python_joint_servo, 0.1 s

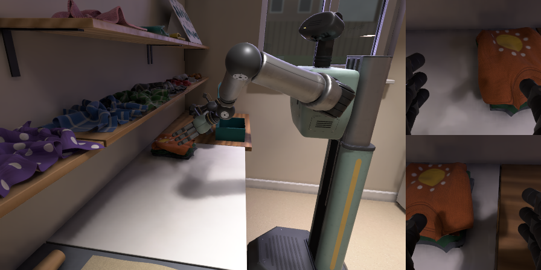R joints 112 59 -124 127 -29 -40 -142, 618 -200 919, 80 20 -56, 21 -98 -4, 108, tips 0 -65 146, 23 62 147, 0 61 147, -23 62 147. L joints 114 30 -123 123 -45 -47 -107, 616 73 919, 81 -18 -56, -19 -98 5, 108, tips 0 64 145, 23 -62 147, 0 -62 147, -23 -61 147. Torso joints 624. Base. Camera 358 1086 1268, 16 -93 -32, -98 -17 2
right.servo_j([1.953, 1.030, -2.160, 2.217, -0.507, -0.697, -2.480])
right.gripper.move(0.108)
right.move_thumb(0.000, -0.065, 0.146)
right.move_index(0.023, 0.062, 0.147)
right.move_middle(0.000, 0.061, 0.147)
right.move_ring(-0.023, 0.062, 0.147)
left.servo_j([1.992, 0.522, -2.145, 2.150, -0.787, -0.824, -1.864])
left.gripper.move(0.108)
left.move_thumb(0.000, 0.064, 0.145)
left.move_index(0.023, -0.062, 0.147)
left.move_middle(0.000, -0.062, 0.147)
left.move_ring(-0.023, -0.061, 0.147)
torso.move(0.624)
base.move(0.000, 0.000, 0.000)

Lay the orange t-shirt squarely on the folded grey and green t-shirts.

right.servo_j([1.960, 1.020, -2.146, 2.192, -0.555, -0.636, -2.401])
right.gripper.move(0.092)
right.move_thumb(0.000, -0.058, 0.146)
right.move_index(0.023, 0.052, 0.147)
right.move_middle(0.000, 0.050, 0.147)
right.move_ring(-0.023, 0.052, 0.147)
left.servo_j([1.998, 0.526, -2.144, 2.127, -0.773, -0.754, -1.835])
left.gripper.move(0.092)
left.move_thumb(0.000, 0.057, 0.145)
left.move_index(0.023, -0.052, 0.147)
left.move_middle(0.000, -0.051, 0.147)
left.move_ring(-0.023, -0.050, 0.147)
